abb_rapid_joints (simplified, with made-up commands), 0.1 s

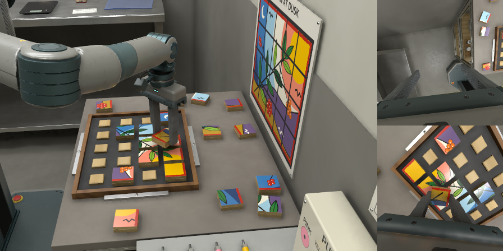R joints 93 47 -102 106 -92 80 17, 590 -268 61, 1 -1 -100, -68 73 -2, 53. L joints 101 57 -73 109 -75 113 -124, 527 342 311, 0 0 -100, 0 -100 0, 128. Torso joints 680. Base. Camera 568 -1169 673, 8 84 -54, 100 -10 0
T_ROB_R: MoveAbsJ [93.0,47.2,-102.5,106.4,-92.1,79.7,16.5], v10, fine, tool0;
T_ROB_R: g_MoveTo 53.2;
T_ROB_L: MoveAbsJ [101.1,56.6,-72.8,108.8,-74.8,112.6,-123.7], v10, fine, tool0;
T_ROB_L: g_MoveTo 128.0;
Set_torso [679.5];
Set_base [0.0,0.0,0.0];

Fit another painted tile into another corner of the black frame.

T_ROB_R: MoveAbsJ [93.2,45.1,-102.7,117.5,-93.0,80.0,43.3], v500, fine, tool0;
T_ROB_R: g_MoveTo 47.2;
T_ROB_L: MoveAbsJ [101.2,56.5,-72.8,108.7,-74.7,112.7,-123.7], v10, fine, tool0;
Set_torso [678.0];
